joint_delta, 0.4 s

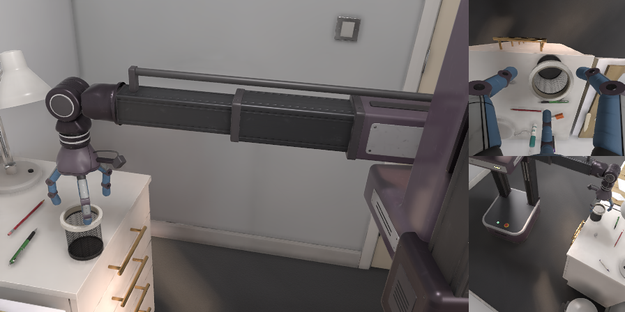R joints -83 195 200 0 -90 -59, 150 829 129, 0 0 -100, -79 61 0, 105, tips 0 -61 147, 52 30 147, -53 31 147. Torso joints 598. Camera -675 534 735, 87 -3 -50, -1 -100 5

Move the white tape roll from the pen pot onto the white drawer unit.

R495502502500500500501t500500500i500500500m500500500
